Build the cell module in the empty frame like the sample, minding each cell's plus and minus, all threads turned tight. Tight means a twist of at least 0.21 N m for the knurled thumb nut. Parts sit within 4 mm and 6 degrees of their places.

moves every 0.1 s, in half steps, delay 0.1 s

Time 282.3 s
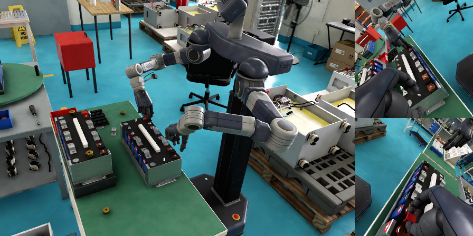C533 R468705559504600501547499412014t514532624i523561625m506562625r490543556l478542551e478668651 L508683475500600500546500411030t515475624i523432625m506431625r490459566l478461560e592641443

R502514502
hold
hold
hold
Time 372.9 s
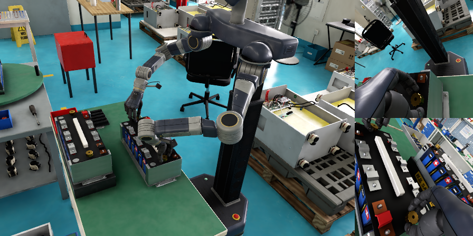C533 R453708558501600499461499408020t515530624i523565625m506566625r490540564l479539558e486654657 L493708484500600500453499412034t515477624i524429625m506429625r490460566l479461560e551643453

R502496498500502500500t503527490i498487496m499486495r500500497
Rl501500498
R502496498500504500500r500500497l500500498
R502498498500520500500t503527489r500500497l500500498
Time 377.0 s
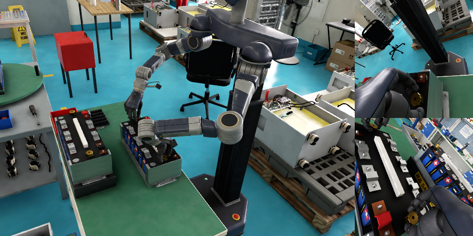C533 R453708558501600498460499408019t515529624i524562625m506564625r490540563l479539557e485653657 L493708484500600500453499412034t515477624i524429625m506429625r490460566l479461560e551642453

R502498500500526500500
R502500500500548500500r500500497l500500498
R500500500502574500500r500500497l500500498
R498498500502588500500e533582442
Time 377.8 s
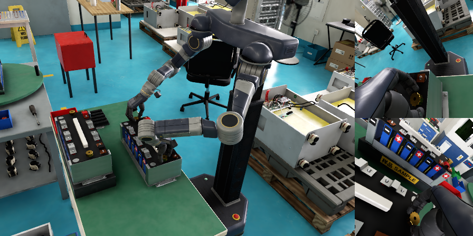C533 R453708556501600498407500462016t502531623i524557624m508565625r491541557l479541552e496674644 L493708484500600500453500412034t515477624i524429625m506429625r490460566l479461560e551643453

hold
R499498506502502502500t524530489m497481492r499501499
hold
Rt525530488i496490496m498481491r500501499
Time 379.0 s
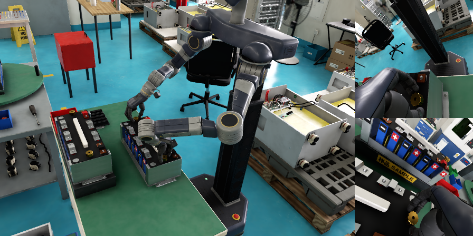C533 R453708557500600498407500463029t506524623i526566624m507571625r490541557l478541552e495674643 L493708484500600500453500412034t515477624i524429625m506429625r490460566l479461560e551643453

Rt508498501i498504501r500499504l501498505
Rm500499500r500500503l500499503
R502494502t503501500r500500502l500500503 L502494500
R502476502r500500502l500500502 L502476502
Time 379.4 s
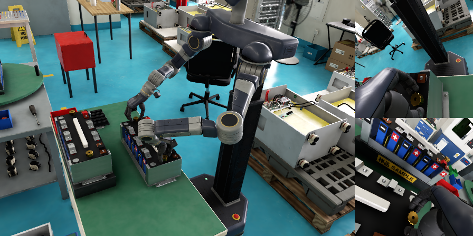C533 R453707557500600498407500463033t514522624i524570625m507571625r490540562l478540557e495674643 L493707484500600500453500412034t515477624i524429625m506429625r490460566l479461560e551642453

R501454504r500500502e477486496 L504454499e502476489
R500432512r500500502e469478500 L513432495e509466484
R501420526t501500500r500500502l501500501e475476509 L526420487e522464479
R502428553r500500502e496478529 L544426473e542468475
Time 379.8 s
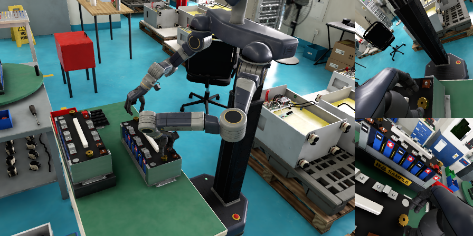C533 R453694560500600498407500463032t514523624i524570625m507571625r490540564l478540558e490670644 L495694482500600499453499412034t515477624i524429625m506429625r490460566l479461560e554636449

R503442575e518480549 L562440461e558474474
R503454587r500500501l500499501e540482559 L575454455e569474476
R504464591e555484563 L578464452e573458477
R502468591e561484559 L578470450e572440482
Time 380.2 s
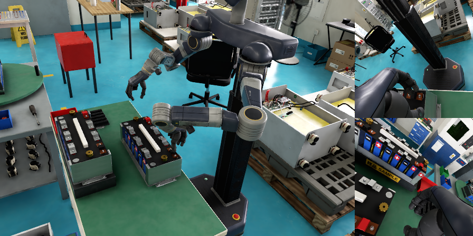C533 R453683578500600498407499463032t515523624i524570625m507571625r490540566l479539559e499666657 L511683473499600499453499412034t515477624i524429625m506429625r490460566l479461560e570628443

R501472586e559484550 L572472453e567446489
R501478569 L558478464e554462495
R501484547 L540484476e530472498
R500492522 L518492488e510484500
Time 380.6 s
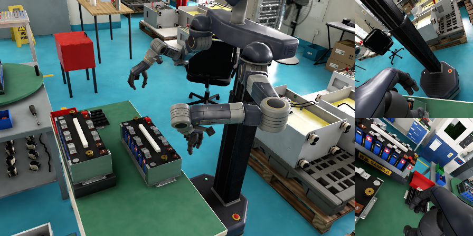C533 R453678593500600498407499463032t515523624i524570625m507571625r490540566l479539560e510664666 L523678464499600500453499412034t515477624i524429625m506429625r490460566l479461560e582619442

R499498506 L505498497
hold
hold
hold
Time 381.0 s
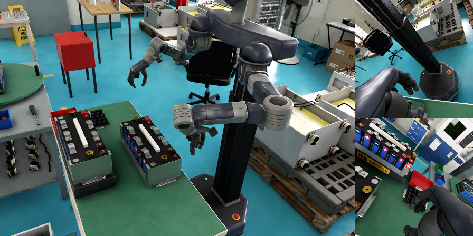C533 R453678594500600498407500463032t515523624i524570625m507571625r490540566l479539560e511663666 L524678464500600500453500412034t515477624i524429625m506429625r490460566l479461560e583618442

hold
hold
hold
hold
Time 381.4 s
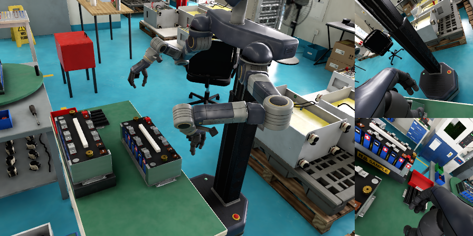C533 R453678594500600498407500463032t515523624i524570625m507571625r490540566l479539560e511663666 L524678464500600500453499412034t515477624i524429625m506429625r490460566l479461560e583618442

hold
hold
hold
hold
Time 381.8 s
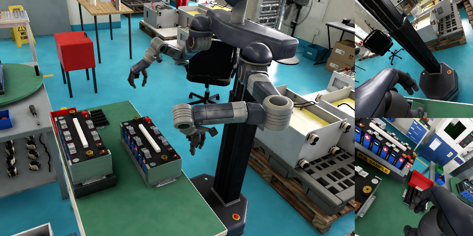C533 R453678594500600498407500463032t515523624i524570625m507571625r490540566l479539560e511663666 L524678464500600500453500412034t515477624i524429625m506429625r490460566l479461560e583618442

hold
hold
hold
hold
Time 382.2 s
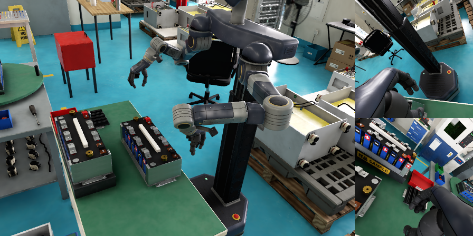C533 R453678594500600498407500463032t515523624i524570625m507571625r490540566l479539560e511663666 L524678464500600500453499412034t515477624i524429625m506429625r490460566l479461560e583618442

done
